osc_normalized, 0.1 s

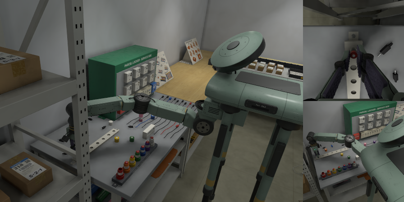R 752 418 49, 0 0 -100, 100 -1 0, 14. Base. Camera -9 1142 857, 40 -81 -43, -88 -48 8

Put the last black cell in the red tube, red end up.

[0.000, 0.000, 0.034, 0.000, 0.000, 0.000, 0.82, 0.000, 0.000, 0.000]
